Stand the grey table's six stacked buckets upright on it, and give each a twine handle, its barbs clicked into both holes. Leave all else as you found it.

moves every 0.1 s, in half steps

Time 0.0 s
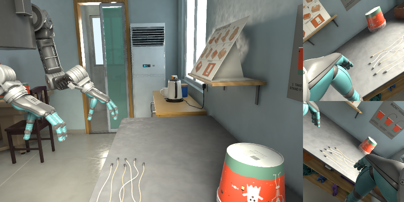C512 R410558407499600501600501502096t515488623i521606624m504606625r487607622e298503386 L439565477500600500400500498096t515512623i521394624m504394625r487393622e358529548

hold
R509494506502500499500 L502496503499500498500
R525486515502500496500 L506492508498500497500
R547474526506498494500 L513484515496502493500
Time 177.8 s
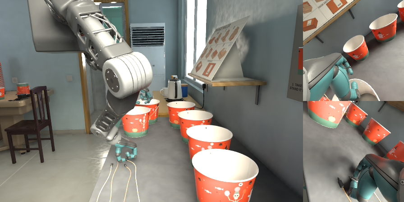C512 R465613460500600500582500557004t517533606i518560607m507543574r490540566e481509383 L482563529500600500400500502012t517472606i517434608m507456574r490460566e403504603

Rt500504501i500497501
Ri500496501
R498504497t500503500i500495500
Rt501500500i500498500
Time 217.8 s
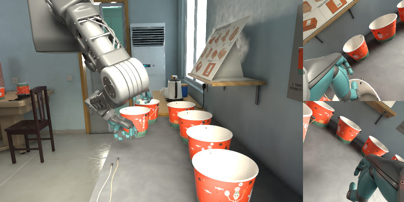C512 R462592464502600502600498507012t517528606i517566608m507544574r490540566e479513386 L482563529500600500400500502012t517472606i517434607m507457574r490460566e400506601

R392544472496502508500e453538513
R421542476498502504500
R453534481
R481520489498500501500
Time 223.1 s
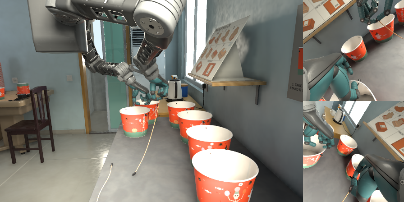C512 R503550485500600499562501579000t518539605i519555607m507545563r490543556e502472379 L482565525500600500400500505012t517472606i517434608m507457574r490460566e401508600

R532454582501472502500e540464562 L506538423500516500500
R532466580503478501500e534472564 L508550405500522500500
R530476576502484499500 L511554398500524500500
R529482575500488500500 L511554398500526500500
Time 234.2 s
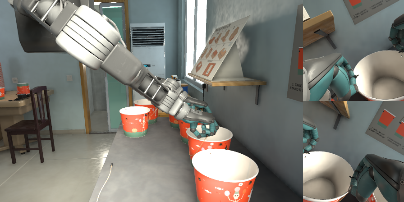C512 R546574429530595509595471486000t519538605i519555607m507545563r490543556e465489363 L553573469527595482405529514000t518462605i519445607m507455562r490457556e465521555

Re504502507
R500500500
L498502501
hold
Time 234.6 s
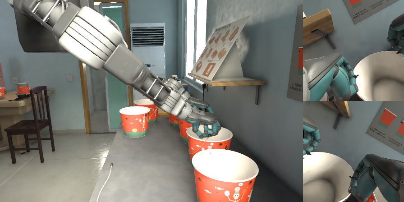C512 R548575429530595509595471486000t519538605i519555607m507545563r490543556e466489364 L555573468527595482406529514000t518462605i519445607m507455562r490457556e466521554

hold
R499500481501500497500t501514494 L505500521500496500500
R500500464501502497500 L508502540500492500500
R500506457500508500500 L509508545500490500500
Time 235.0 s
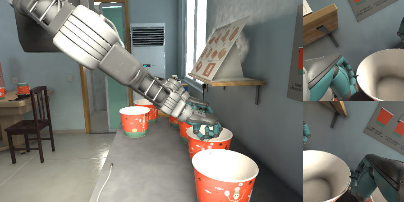C512 R548575424531595509594470485000t518538605i519555607m507545563r490543556e464489362 L556574474527595483405529511000t518462605i519445607m507455562r490457556e465521557

R500514464500512500500 L509514538500486500500t503481488i504519487
R500526476500516500500e501510509 L507524524500484500500
R502532489500516500500t502519488i504482488 L503532508500486500500
R503526501 L503528501500490500500
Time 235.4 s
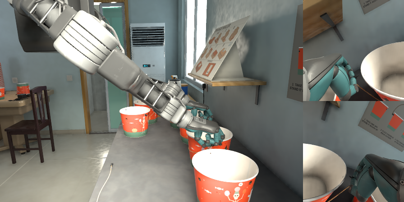C512 R548580420532595506592470475000t518539605i519555607m507545563r490543556e463491363 L558579478529595486404529501000t518462605i519446608m507455562r490457556e463523555

R502520503 L502518499
R501512502 L501510497t503480487
R501504504 L499504496
R502500518 L497500481
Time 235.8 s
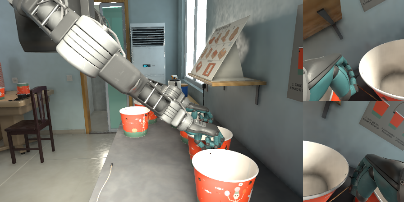C512 R548582421532595505592470475000t518539605i519555608m507545563r490543556e463493365 L558581477529595486404529500000t518462605i519446608m507455562r490457556e462523553

R503498529 L494500470e509502482
R503498522 L497500478
R501500512 L499500491
hold
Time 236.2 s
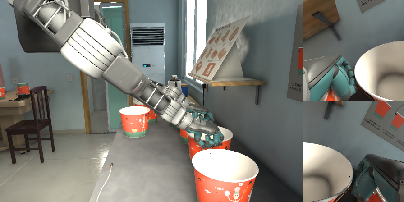C512 R549582424532594505592470475000t517539605i519555608m507545563r490543556e465494367 L557581474529595487404529499000t517462605i519445608m507455562r490457556e463524551

hold
hold
R498502511504504499500 L497502492496496501500
R497504514511510498500 L495504489490490500500
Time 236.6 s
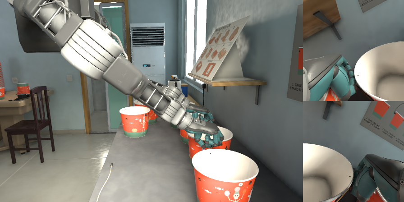C512 R549582424533594506591470471000t517539605i519555608m507545563r490543556e465495367 L557581474529594485404529496000t517462605i519445608m507455562r490457556e463524551

R498504518512510497500 L493504483490488500500
R497502521511508498500 L491502480490490500500
R498502526507506500500 L492502477493494500500
R496504527 L493502478
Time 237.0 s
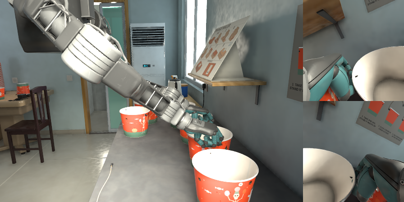C512 R549582426535593509588471463000t515539605i519556608m507545563r490543556e464497368 L557581472531593482405529488000t515461605i519445608m507455562r490457556e461525548

R498502526502500499500e510502515 L493504478
R496502527 L493502478
L491502480497502499500
R495502525501496502500
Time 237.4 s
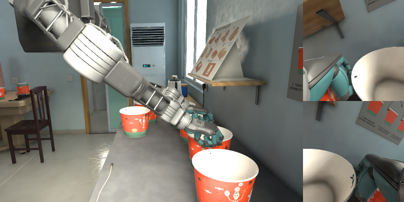C512 R550582426536593509588470462000t514540605i519556608m507545563r490543556e465497369 L557581471531593481405529487000t514461605i519445608m507455562r490457556e461525547

R495502518499494503500 L493502486503506501500
R496502512495490503500 L494502492506508501500
R497500509492490503500 L497502495507510500500
R496500505492490503500 L498500497510510500500
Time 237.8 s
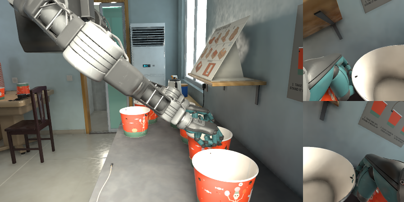C512 R549582426534594508590470468000t515539605i519555608m507545563r490543556e465496368 L557581472530594484405529494000t515461605i519445608m507455562r490457556e462525548

R497500507494492502500
L498502497
L496502498500502500500
hold
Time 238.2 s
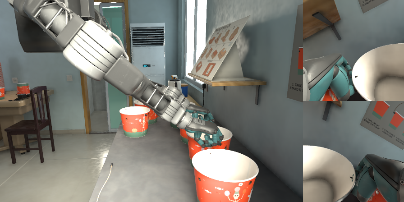C512 R549582426533594507591470471000t516539605i519555608m507545563r490543556e465495368 L557581472529594485404529496000t515461605i519445608m507455562r490457556e462524549

Rt503514491i503485490 Lt504485491i504516490
R498502504t501505497i501494497 Lt501495497i501506497
Rt500499500i500501500 L498502497t500501500i500499500
R497502502t500497500i499503500 L497502499t500503500i500497500
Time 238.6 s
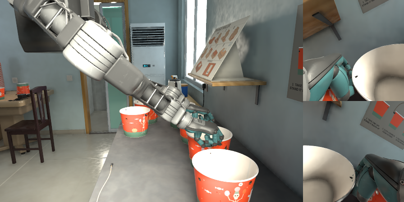C512 R549582426533594507591470471000t515538605i518557608m507545563r490543556e465495368 L557581472529594485404529496000t515462605i518444608m507455562r490457556e462524549

R497502499t500495501i499505500 L498502504t500505501i499496499
R497502495t501490501i499509499m500499505r500498504 L500502507t502510501i499490499m500501505r500502504
R497500488t502489502i499509499m500498507r500497506 L502500513t502509501m500502507r500501505
R498492482t502495501i500505500m500499507r500498508 L501492516t502505501i499495500m500501508r500501505
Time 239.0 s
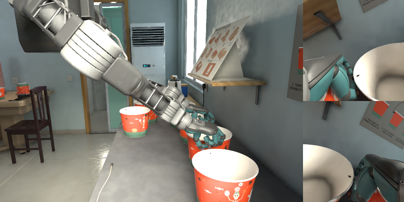C512 R549582424533594507591470471012t517528606i517566607m507543569r490540560e464495367 L557581474529594485404529496012t516472606i517434607m507457568r490458560e462524550

R496480483i500501500m499500506 L501480516m499500506r500501505
R490462490r500500504e495474475 L496462515m499500505r500501505
R481446493i500499500m500500503 L483448511r500501504
R461446502 L461446507m500500502e487496538
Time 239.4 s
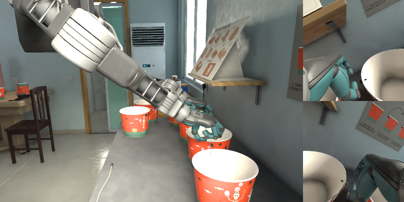C512 R546573422533594507591470471012t518528607i518566607m506543574r490540565e463490362 L554572477529594485404529496012t517472607i517434608m506457574r490459566e461524555

R439458513 L440454504e479500541
R436478517 L440472507501502502500
R442498515499498503500 L450488512502506503500
R427514520498494504500e483506490 L441492520506512508500
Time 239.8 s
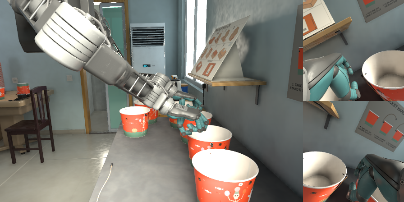C512 R534569425532594507591471472011t518528607i518566608m507543574r490540566e458489356 L543566478528595485404528498012t517472607i517434608m506457574r490460566e457524563

R402524530496490508500e482508491 L420492532511518512500
R387534533495486511500e478514493 L404494541513522515500
R386538531495484513500e479516495 L403494542515526519500
R388540530495484513500e480520499 L403494542515528519500
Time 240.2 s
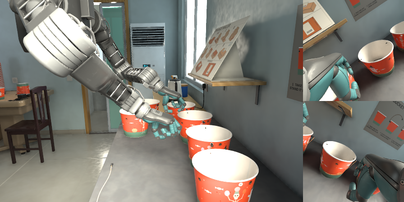C512 R507576432523597506596478483011t518528607i518566608m507543574r490540566e454491355 L521565488514599491403515519012t517472607i517434608m506457574r490460566e451519578

R390540531495484513500e482524502 L403494542515528519500
R387542533495484513500e486526507 L404496541512526518500
R387540533493482514500e488528511 L412496538511522517500
R387536533493482514500e487530513 L433496529508514512500
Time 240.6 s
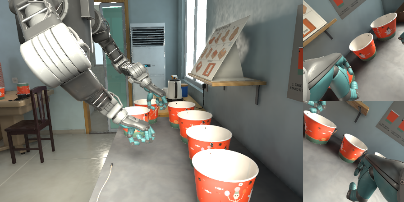C512 R482585439513599504599487497011t518528607i518566608m507543574r490540566e450497356 L501564497502600499407502536012t517472607i517434608m506457574r490460566e447510592

R388536530495484513500e485534517 L456498520504506507500
R386536531495484513500e486536522 L478500510
R387538533493484512500e485540527
R392542530495488511500e482544531
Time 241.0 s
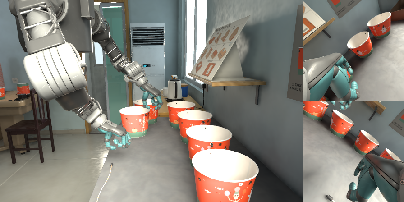C512 R457593446504600501600496509011t518528607i518566608m507543574r490540566e447505361 L496564499500600500407500538012t517472607i517434608m506457574r490460566e444507595

R401546526498492508500e478544532
R427542518499494506500e482536527
R458534509
R482518502
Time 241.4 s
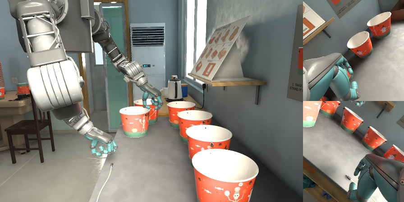C512 R443601449500600500599500512011t518528607i518566608m507543574r490540566e443513367 L496564498500600500407500538012t517472607i517434608m506457574r490460566e445507595

R496506501
hold
hold
R509510506500508500500t500504500i500496500
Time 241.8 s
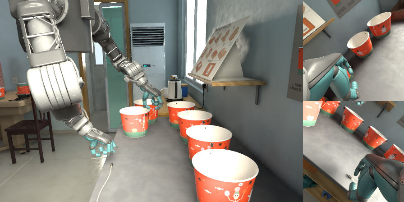C512 R443601449500600500599500512011t518528607i518566608m507543574r490540566e443513367 L496564498500600500407500538012t517472607i517434608m506457574r490460566e445507595

R517524510500514500500t500505498i500495498m500500499
R524538510500516500500t500503500i500497500m500501500 L500500500
R530546501498514501500t500505498i501495498m500500499r500501499
R525540495t500500501i500500501m500500501r500500501e507508517
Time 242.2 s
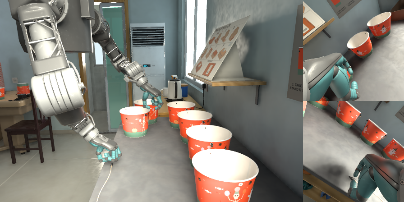C512 R449610450500600499600500501003t518534605i518560606m507543573r490540565e442517372 L496564498500600500407500538012t517472607i517434608m506457574r490460566e445508595

R519528492500502500500t501503498i501496498m500500499r500500499
R513516494t500498501i500502501m500500501r500500501
R507510496
Ri499502502
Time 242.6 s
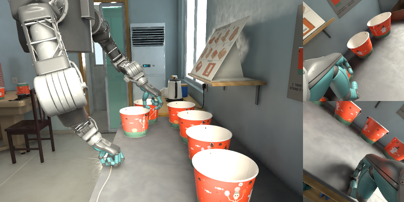C512 R451613449500600500600500501003t518534606i519560606m507543574r490540566e443518373 L496564498500600500407500538012t517472607i517434608m506457574r490460566e445508595

hold
hold
Rt500504501i500496501
hold
hold
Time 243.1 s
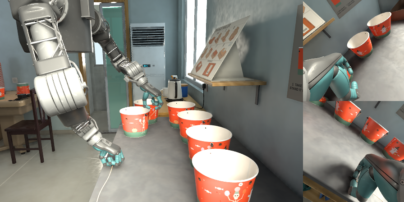C512 R451613449500600500600500501000t518536607i518558608m507543574r490540566e443518373 L496564498500600500407500538012t517472607i517434608m506457574r490460566e445508595

Rt500502500i501495500
Rt500501498i500497498m500500499
Rt501509494i502490494m500500497r500500497
Rt502517488i503485489
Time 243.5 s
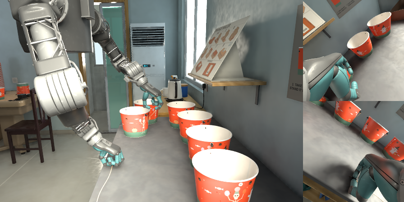C512 R451613449500600500600500501000t518537605i519555606m507543572r490540565e443518373 L496564498500600500407500538012t517472607i517434608m506457574r490460566e445508595

Rt503518488i504484489m500500497r500500497
Rt503518490i504482489m500500497r500500497
Rm500500497
R497500499t502517490m500500497r500500497
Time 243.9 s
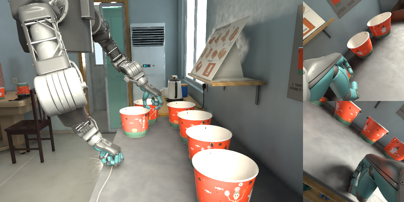C512 R451613449500600500600500501000t518538605i519555607m507543569r490540561e443518373 L496564498500600500407500538012t517472607i517434608m506457574r490460566e445508595

Rm500500497r500500497
R497500499
R499498498i504483488m500500497r500501497
R500492500
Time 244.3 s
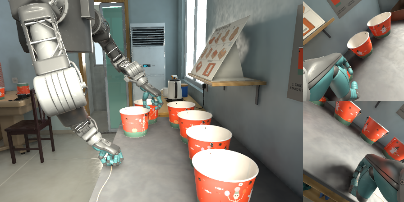C512 R451612449500600499600500501000t518538605i519555607m507543565r490541557e443517373 L496564498500600500407500538012t517472607i517434608m506457574r490460566e445508595

R500484500
R503478501m500501498r500501499
R507474503
R515460504500498500500e517482489
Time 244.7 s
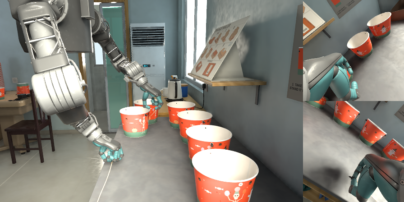C512 R452607449500600500600500501000t518538605i519555607m507544563r490542556e443516371 L496564498500600500407500538012t517472607i517434608m506457574r490460566e445508595

R526438509500494500500e523474484
R539424515500490500500e528468481
R551420518500488500500e536464483
R567418524500484500500e544458487
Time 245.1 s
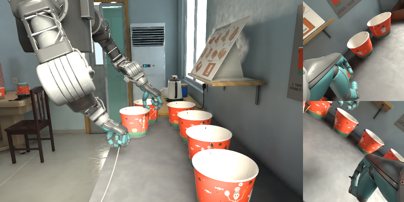C512 R459593452500600500600500507000t518538605i519555607m507544563r490542556e449509367 L496564498500600500407500538012t517472607i517434608m506457574r490460566e445507595

R580420528500478500500e550454492
R585422532500476500500e553448496
R587424533500476500500e552446499
R588424534500476500500e552444501
